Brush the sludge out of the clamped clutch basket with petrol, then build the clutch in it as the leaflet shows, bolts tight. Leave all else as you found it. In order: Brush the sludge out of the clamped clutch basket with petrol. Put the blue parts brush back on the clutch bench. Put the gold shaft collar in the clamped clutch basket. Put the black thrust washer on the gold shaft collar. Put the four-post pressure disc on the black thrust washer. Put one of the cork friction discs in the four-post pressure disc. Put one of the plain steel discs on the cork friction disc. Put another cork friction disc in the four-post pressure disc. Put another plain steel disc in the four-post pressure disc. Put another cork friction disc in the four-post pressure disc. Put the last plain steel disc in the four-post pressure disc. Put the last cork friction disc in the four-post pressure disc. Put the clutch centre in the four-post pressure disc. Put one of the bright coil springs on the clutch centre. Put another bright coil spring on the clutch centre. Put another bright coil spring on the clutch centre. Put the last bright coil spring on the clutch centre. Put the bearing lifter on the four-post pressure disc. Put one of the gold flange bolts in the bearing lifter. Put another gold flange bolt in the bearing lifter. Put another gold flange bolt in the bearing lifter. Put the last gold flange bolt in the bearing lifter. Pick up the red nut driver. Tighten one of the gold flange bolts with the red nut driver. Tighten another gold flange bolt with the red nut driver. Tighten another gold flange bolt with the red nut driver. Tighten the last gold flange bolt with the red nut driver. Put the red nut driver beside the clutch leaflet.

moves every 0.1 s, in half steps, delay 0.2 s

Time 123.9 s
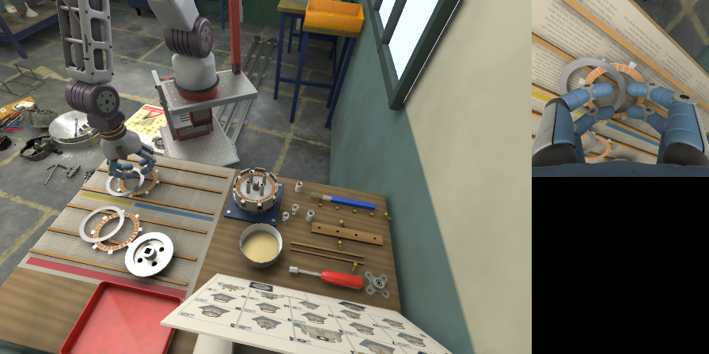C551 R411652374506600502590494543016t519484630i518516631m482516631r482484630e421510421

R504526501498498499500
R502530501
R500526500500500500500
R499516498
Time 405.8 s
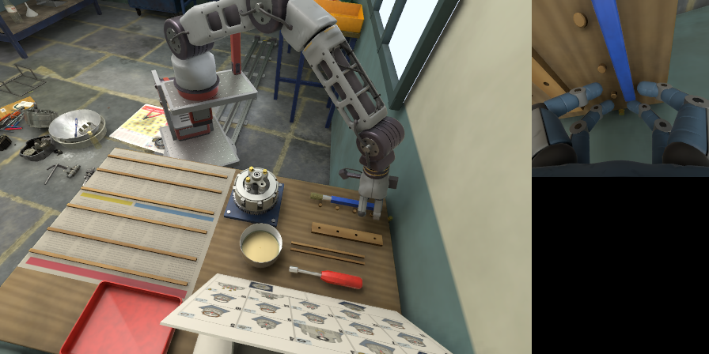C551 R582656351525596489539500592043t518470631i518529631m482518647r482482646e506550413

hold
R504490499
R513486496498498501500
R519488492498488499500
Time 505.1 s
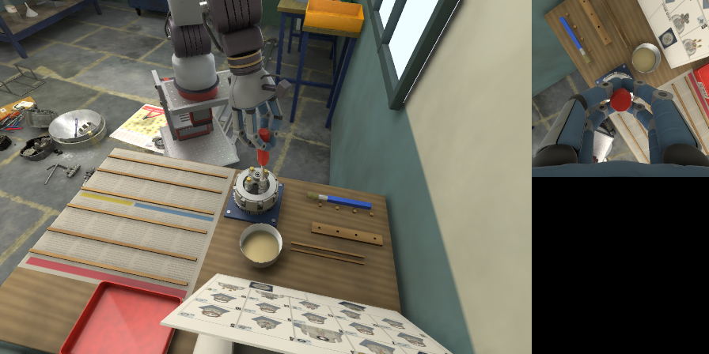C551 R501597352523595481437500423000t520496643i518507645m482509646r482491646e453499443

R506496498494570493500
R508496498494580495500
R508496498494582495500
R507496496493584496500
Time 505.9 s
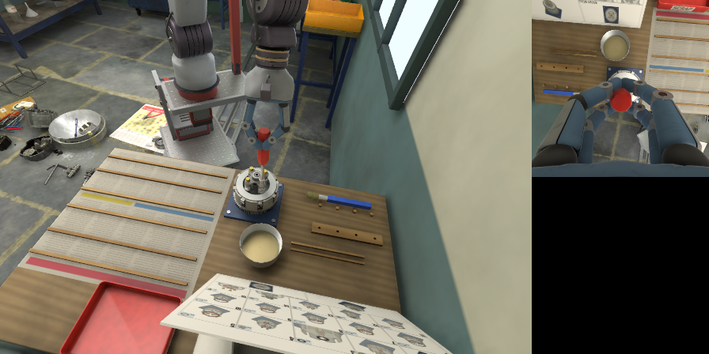C551 R502597352496596471400498508000t520496643i518507645m482509646r482491646e459500444

R500498494492534500500
hold
R496498495
Rm500458468
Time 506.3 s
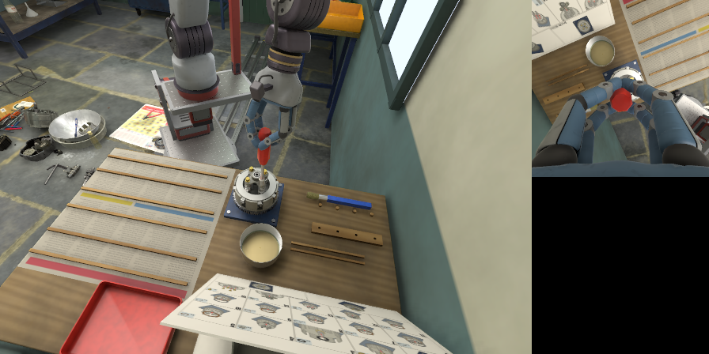C551 R502597352484596476414499550000t520496644i518507645m482510646r482492646e463503440

Rt498521486i500465475m500463474r500537473
Rt499507495i500483489m500480488r500520488
Rt499492502i500504500m500501499r500498499
Rt499487503i500511502m500508501r500491501
Rt499486503i500513502m500509501r500490501
Rt498490502i500513502m500507502r500490502
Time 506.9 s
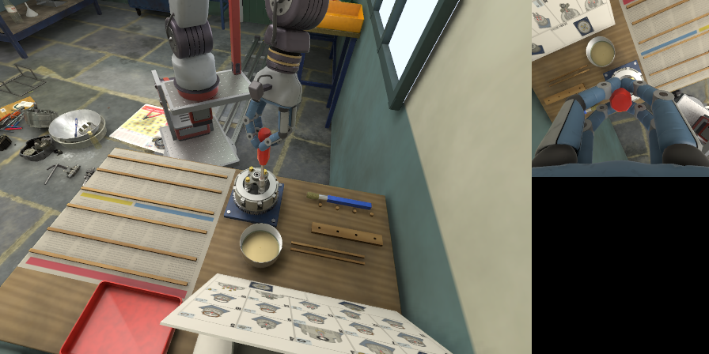C551 R502596352485596475414499551000t520494644i518507645m482510645r482491645e463502440

Rt499497501i500505501m500503501r500496501
Rt499501500i500500499r500500501
Ri500498500m500499500r500502500
Ri500498500
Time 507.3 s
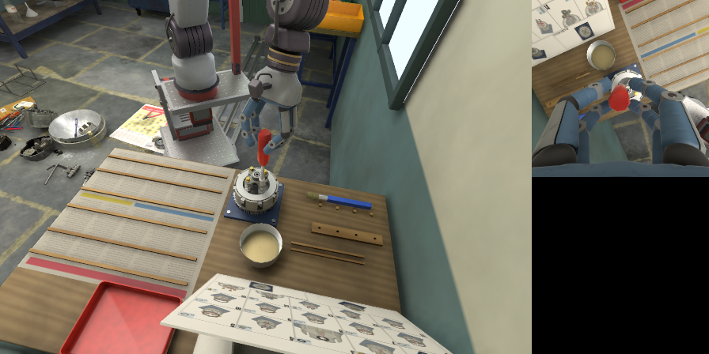C551 R502596351483595473415500552023t518481647i518520647m482519647r482481647e463502440

R500500500500488500500
R498500501500470500500
R496498501500446500500
R498498501500424500500
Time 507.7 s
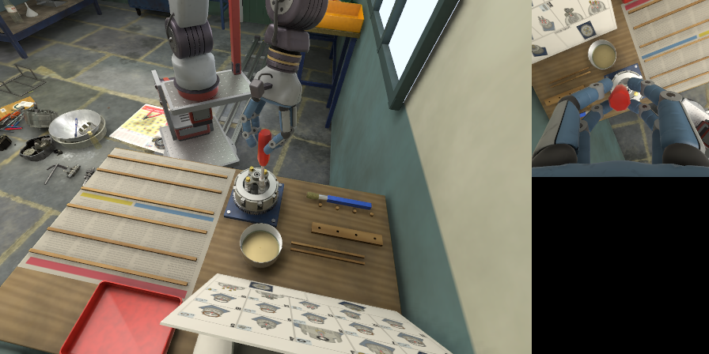C551 R502596351485595471411500546020t518482647i518518647m482518647r482482647e463502441

R496500501498414501500
R496500499498416501500
R496498499500418500500
R498498499500418500500
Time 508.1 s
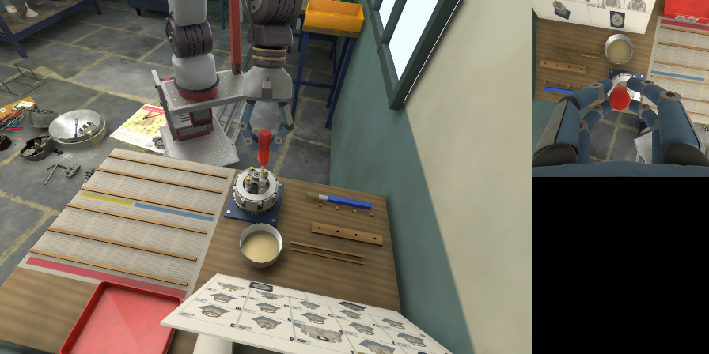C551 R502596351502595468400500493019t518482647i518518647m482518647r482482647e458499445

R498500499500418500500
R497502497500418500500
R497500497500416500500
R497500497500414500500
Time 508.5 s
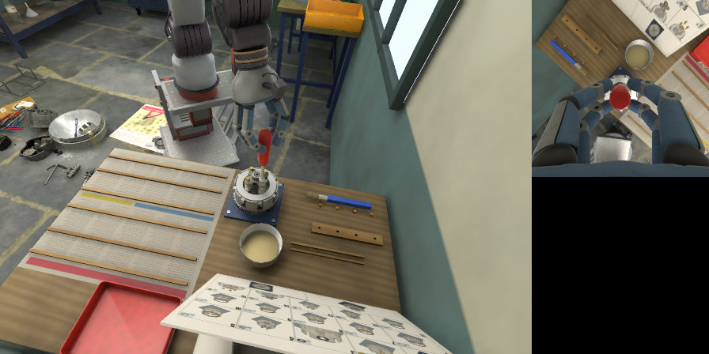C551 R502596351520595475422500437019t518482647i518518647m482518647r482482647e453498445

R499500496500406500500
R499502496500398500500
R499502496498396501500
R501500496498396501500
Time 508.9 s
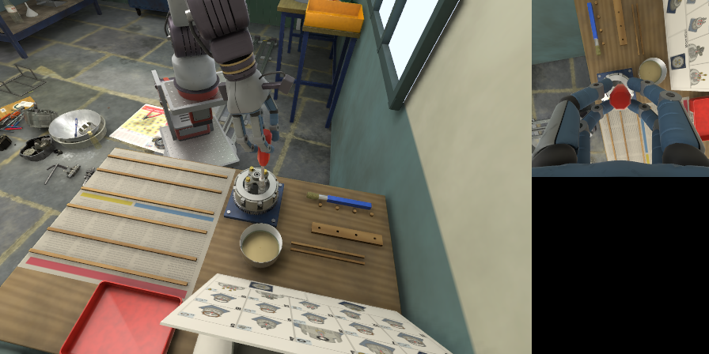C551 R502596351531595490469500405019t518482647i518518647m482518647r482483647e452501439

R501500498500394500500
R503502497500394500500
R503502497500394500500
R504502499500396500500
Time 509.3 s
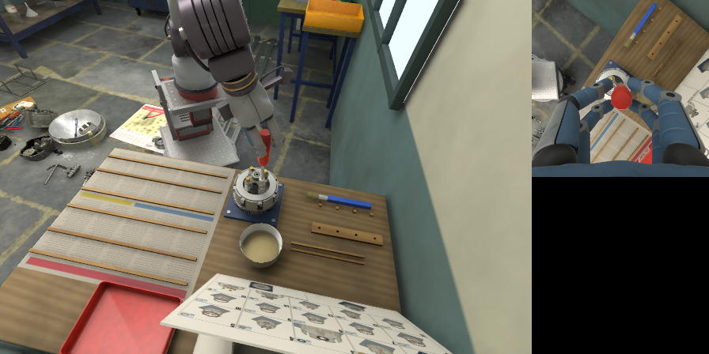C551 R501596351529595514545500411019t518482647i518518647m482518647r482483647e455507427

R502502499500426500500
hold
R498498501500494500500
R500500500
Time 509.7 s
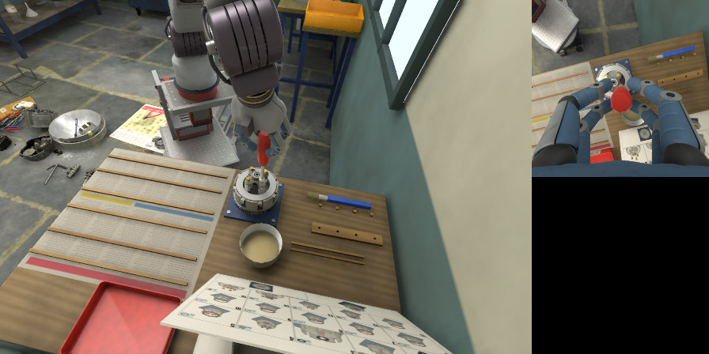C551 R502596351512595530593500463019t518482647i518518647m482518647r482483647e461514418

hold
Rt500502500i500498500m500498500r500502500
Rt500505500i500495500m500494500r500506500
Rt500505500i500494500
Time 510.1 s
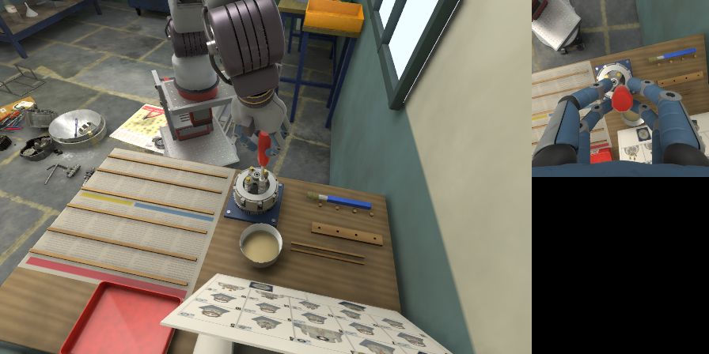C551 R502596351512595530593500464019t518482647i518518647m482518647r482483647e461515417

Rt500505500i500494500m500494500r500506500
Rt500505500i500494500m500494500r500506500
Rt500505500i500494500m500494500r500506500
Rt500505498i500491496m500491496r500509496
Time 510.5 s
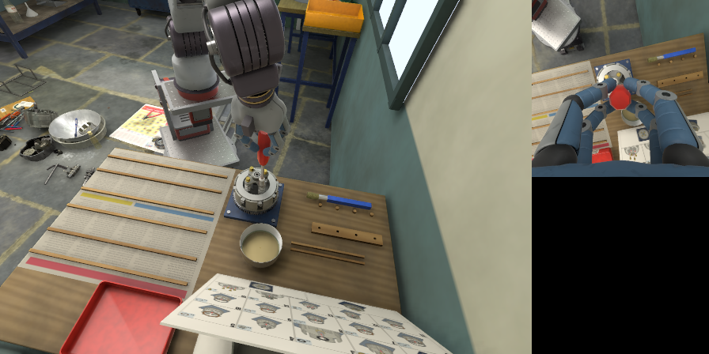C551 R502596351512595530593500463008t518488647i518512647m482512647r482488647e461515417

Rt500517490i500474484m500473484r500527484
Rt500528481i500460470m500459469r500541469
Rt500530479i500458466m500455465r500545464
Rt499528481i500460469r500545465
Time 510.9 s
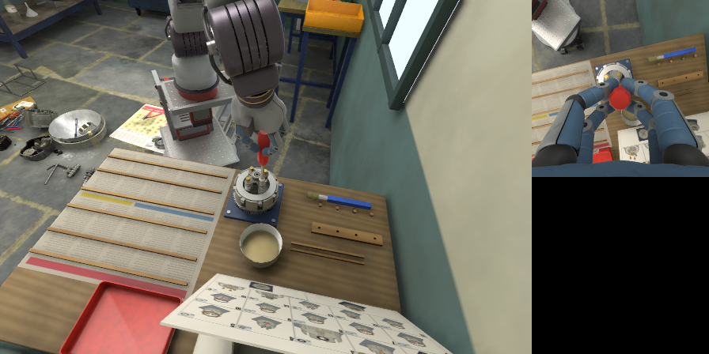C551 R501596351512595530593500463000t519492646i518508646m482511647r482489647e461515417

Rt499526482
Rt498525483r500544465
hold
hold
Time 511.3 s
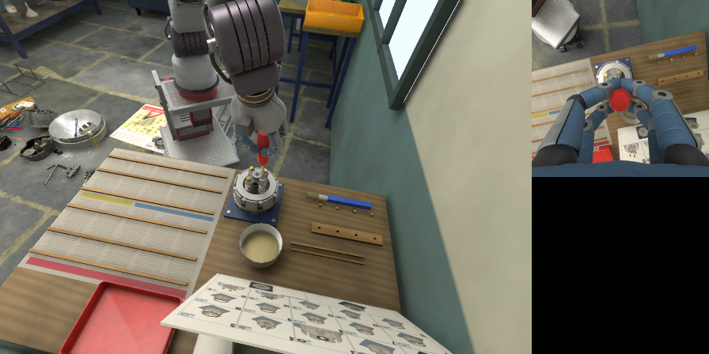C551 R501596351511595528593500463000t520495644i518506645m482510647r482490647e461514418

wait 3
R501498504506502498500
R501498504506510498500
R501498504506524498500
R499498504506554498500
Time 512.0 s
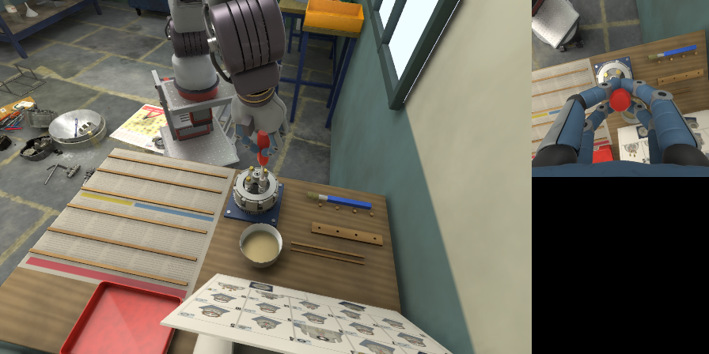C551 R501596351511595528593500463000t520495644i518506645m482510647r482490647e461514418

R498498507505584496500
R498496507507598496500
R502496506507602494500m500456465r500542467
R504496505507604494500
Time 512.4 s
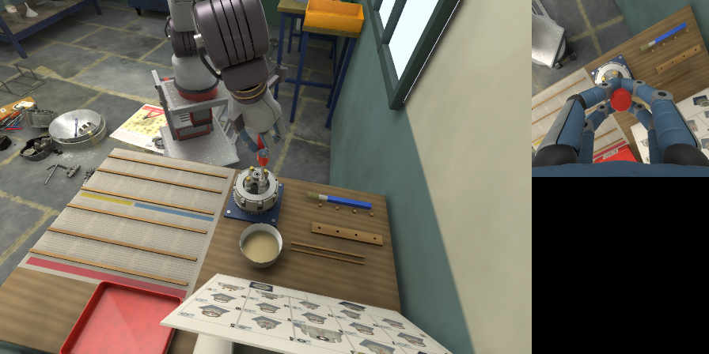C551 R501597351521596521573499432000t520495643i518506645m482511647r482491646e458510422

R504496507506602492500r500541469
R506496505505568490500t499525483i500460468m500454464
R505496503504530491500r500540470
hold
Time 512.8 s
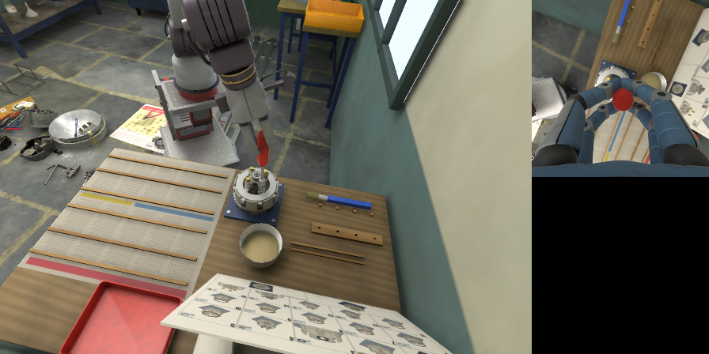C551 R501597351528596502511499401000t520496643i518506645m482512647r482494644e454504433

hold
R506496500502520487500
R506496500502536487500
R507496502500550487500
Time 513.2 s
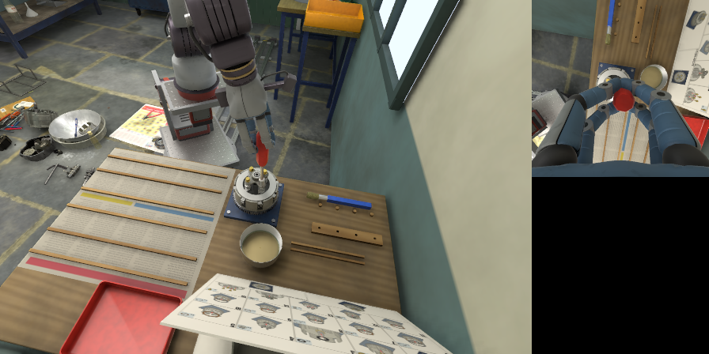C551 R501597351527596499500499400000t519496643i518505645m482513648r482494644e453503434

R509496502500560487500r500539471
R509496502499564488500
R508496500499562488500
R508496498498542486500
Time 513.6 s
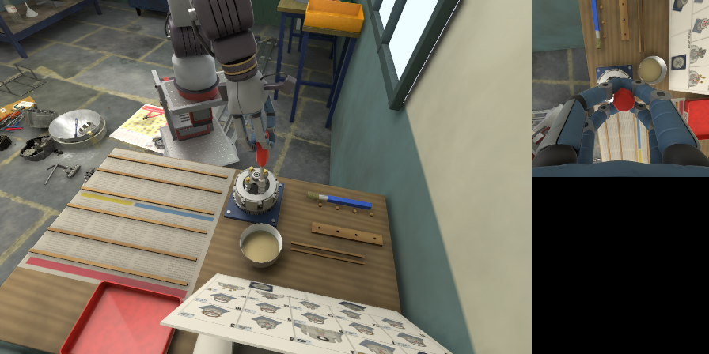C551 R501597352526596491471499404000t519496643i518505646m482513648r482495643e453501438

R507496496497522484500
hold
hold
R509496495494522485500
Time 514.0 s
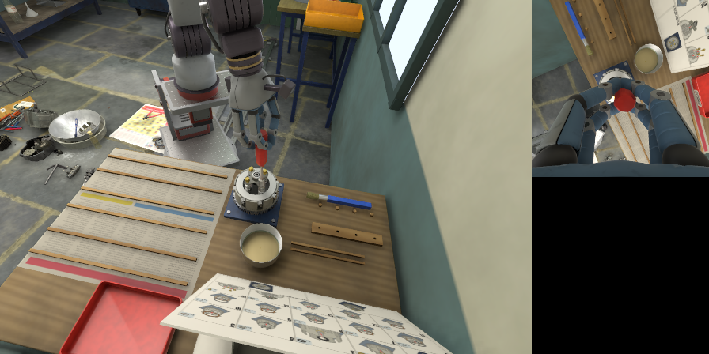C551 R500597352521597485448498414000t519496643i518505645m482513648r482496643e453500441

R510496497492538486500
R510496497492552486500
R510496497491558484500
R509496495491542484500i500460466
